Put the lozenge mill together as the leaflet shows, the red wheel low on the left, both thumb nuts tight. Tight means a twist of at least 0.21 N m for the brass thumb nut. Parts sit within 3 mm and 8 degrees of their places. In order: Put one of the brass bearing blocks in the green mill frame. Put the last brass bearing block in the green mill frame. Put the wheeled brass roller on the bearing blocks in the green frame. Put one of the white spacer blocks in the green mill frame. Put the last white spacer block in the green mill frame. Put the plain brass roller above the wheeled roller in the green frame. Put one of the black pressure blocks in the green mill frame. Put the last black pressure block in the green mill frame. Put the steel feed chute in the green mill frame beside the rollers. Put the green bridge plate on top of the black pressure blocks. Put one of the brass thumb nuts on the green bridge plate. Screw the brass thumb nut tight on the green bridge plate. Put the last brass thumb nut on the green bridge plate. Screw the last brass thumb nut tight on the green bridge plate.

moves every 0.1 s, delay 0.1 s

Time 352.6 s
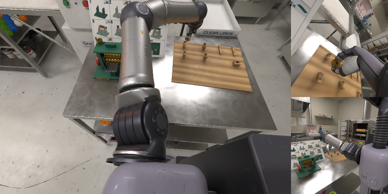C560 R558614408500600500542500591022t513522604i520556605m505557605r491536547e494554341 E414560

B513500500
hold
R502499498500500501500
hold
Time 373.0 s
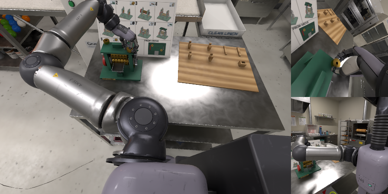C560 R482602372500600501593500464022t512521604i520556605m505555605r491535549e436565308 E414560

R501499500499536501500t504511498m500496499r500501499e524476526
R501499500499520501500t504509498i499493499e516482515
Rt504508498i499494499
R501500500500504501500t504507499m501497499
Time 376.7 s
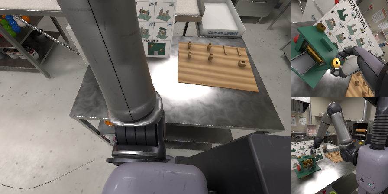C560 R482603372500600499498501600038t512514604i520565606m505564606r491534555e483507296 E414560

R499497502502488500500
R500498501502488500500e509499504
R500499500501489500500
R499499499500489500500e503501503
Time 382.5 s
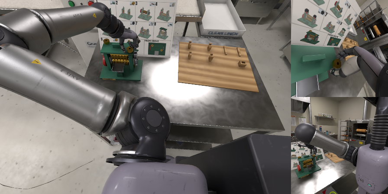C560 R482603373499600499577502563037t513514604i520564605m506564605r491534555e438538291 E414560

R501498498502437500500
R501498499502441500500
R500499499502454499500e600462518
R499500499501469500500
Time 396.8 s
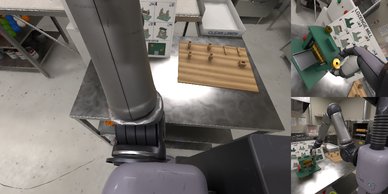C560 R481603373500600500476500597037t513515604i520564605m505564605r492534555e485507298 E414560

R500499499500485500500e497503506
R500499499500483500500t500502500i500499500m500499500e495504507
R499499499500485500500t500505500i500496500m500496500e492505507
Re490504505
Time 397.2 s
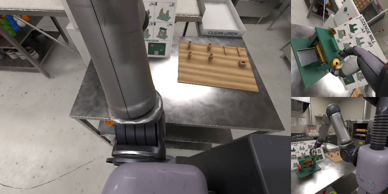C560 R481603373500600500460500592036t513515604i520563605m505564605r492534555e484508299 E414560

Rt500504500i500496500m500496500e489504503
R500499499501500500500t500499500i500496500m500496500e487504501
R500499499500516500500m500496500e461510494
R500500500500538500500t500506499i500499500m500499500e434520483
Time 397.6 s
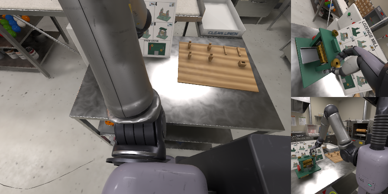C560 R481603372500600500453500588028t513518605i520558605m505559605r492534555e481509300 E414560

R499500499500551500500t502521494i499493498m500493497r500501498
R498501498500553500500t504534486i498485495m500487494r500500497
R499500499501549500500t506538481i498481493m500484492
R500500501501548500500t506536483r500500498
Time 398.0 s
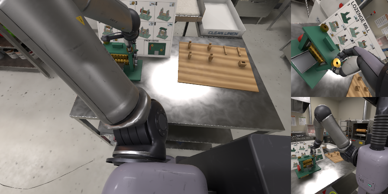C560 R482603372500600499499501600022t511522604i520556605m505556604r492534554e461515295 E414560

R499500501501549499500t506535484m499483493r500500498
R499500501500551499500t506530488i497487496m498487495r500500498
R500500500500557499500t506524492i497491498m498490497r500500498e452591500
R501500500500563499500t507518495i497494499m499493498r500500498
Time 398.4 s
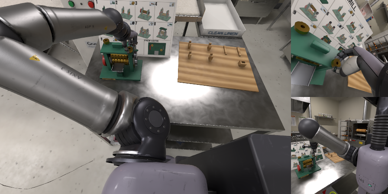C560 R482603373499600500552501586020t509522604i521554604m506556604r492534551e438536289 E414560

R501500500500568499500t507512497i498496499m500495499r500501498e486572526
R501500500500571499500t506508498i499497499m501497499r500501498
R501500500500572499500t505507499i499498499m501498499r500501498
R501500500499571499500t504508499i499496499m500496499e520521552
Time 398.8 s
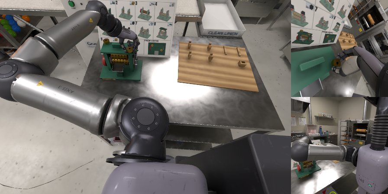C560 R481603373499600500596501528022t512522604i520556605m505557605r492535549e431561295 E414560

R501500500499571499500t503513497i499493498m500493498r500501499
R501499499499569499500t503520493i499489497m500489496e532490551
R501499499499556499500t503521493m500488496e531476541
R501499499499540500500t502521493i499488497e525473527
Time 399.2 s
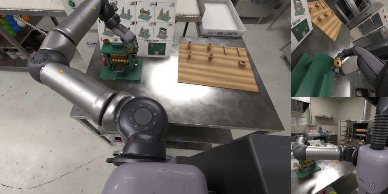C560 R482603373500600501586500450021t514523604i520556605m505557604r491536547e438565311 E414560

R500499499499522500500t502520493
R500499499500511501500t502519494i498490497e510486508
Rt502516495i498493498m500492497
Rt501513496i499494498m500493498
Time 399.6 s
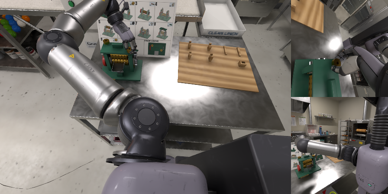C560 R482603372501600500564500423021t514523604i520555605m505557605r491536547e444558318 E414560

Rt501511497i499495498m500494498
Rt500510497
Ri499494499m500493498
Rt501514496i499492498m499491497
Rt500508498i499495499m500495498
Rt500501500i500500499m500499500
Rt500499500i500502500m501502500
Rt500498500i500503500m500503500
Rt500496500i500504500m500504500
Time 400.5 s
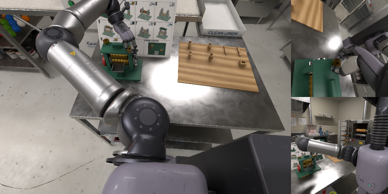C560 R482603373500600500563500422025t514521604i520558605m505559605r491536547e445557318 E414560

Rt500494500i500505500m500505500r500499502
Rm500503500r500499504
Rt499497500m500502500r500499504
Rr500499505
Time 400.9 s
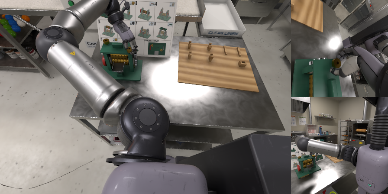C560 R482603373500600500563500422035t514516604i520563605m505564605r492535550e445557318 E414560

Rr500499504
R500499499500490500500r500499503
R500500499500469500500r500500502
R500500499500449500500
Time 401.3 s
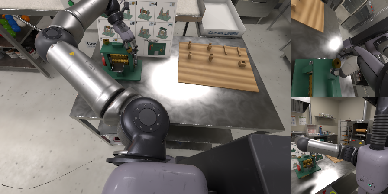C560 R482603373500600500567500426036t513515604i520563605m505564605r492533554e445557317 E414560

R499499498500436500500
R500498498501432499500
R500498499501430499500
R501498499501430499500
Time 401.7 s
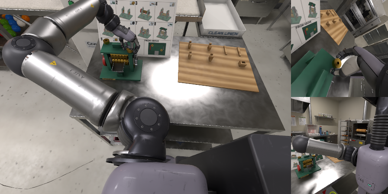C560 R482603373499600500599501487036t513515604i520563605m505564605r492534555e437553305 E414560

R501498499501430499500e507452462
R501498498501430499500
R500498498501431499500
R500498498501434499500e578415502
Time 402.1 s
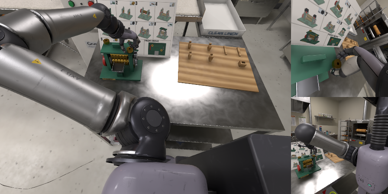C560 R482603373499600499577501563036t513515604i520563605m505564605r492534555e438538292 E414560

R500498499502437500500e603421514
R500498499502441500500
R500499499502455500500
R500500498501469499500e567483513
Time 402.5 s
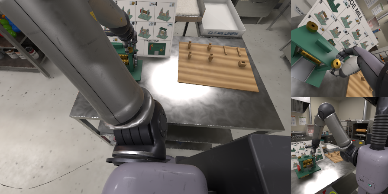C560 R482603373500600499517501599036t513515604i520563605m505564605r492534555e468511294 E414560

R500501497499481499500e526496506
R498499498500485499500e502500503
R498498500501486500500e500501503
R499497502502487501500e504500504
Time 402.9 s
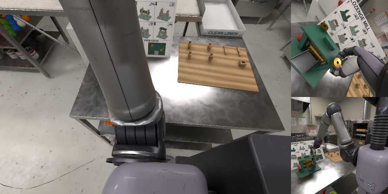C560 R482603372500600499493501600036t513515604i520563605m505564605r492534555e484507297 E414560

R500498501501487501500
R500499500501488500500e505501504
R499499499500488500500
R500499499500488500500e499502504
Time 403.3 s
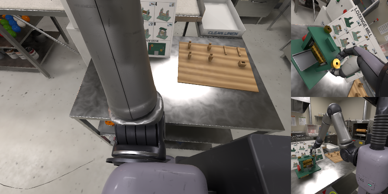C560 R481603373500600500479500598036t513515604i520563605m505564605r492534555e485507298 E414560

R500499499500488500500e498502504
R500499499501486500500e497503506
R500499499501483500500e495504507
R499500499500484500500t500505500i500496500m500495500e493505507
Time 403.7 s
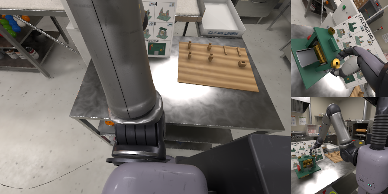C560 R482603373500600500464500593036t513515604i520563605m505564605r492534555e485507299 E414560

R500500499e490505506
Rm500495500e489504503
Rt500504500i500496500m500495500e488503502
R499499499500512500500t500499500e468508495
